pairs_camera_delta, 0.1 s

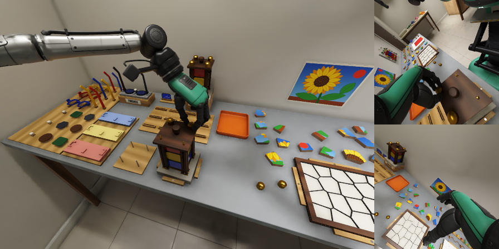R 411 -102 164, 3 73 68, 16 -68 72, 96, tips 15 -12 123, 21 106 124, 4 106 125, -13 107 122, -28 104 102. L 12 -3 426, 3 73 68, -89 -29 35, 12, tips 14 -32 124, 24 -60 125, 5 -58 124, -10 -40 61, -21 -39 55. Base. Head 9 33. Camera 464, -2 -73 -68

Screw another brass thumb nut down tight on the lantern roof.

R: position x=+0 y=+0 z=+0 | L: position x=+1 y=+0 z=-1 rotation rx=+0.1 ry=+4.0 rz=+3.7 grip=-12 thumb thumb_x=+5 thumb_y=-29 thumb_z=-12 index index_x=-3 index_y=+14 index_z=-5 middle middle_x=+1 middle_y=+11 middle_z=-5 ring ring_x=+0 ring_y=+0 ring_z=-2 little little_x=+0 little_y=+0 little_z=-1 | base forward=+0 left=+0 turn_left=+0.0
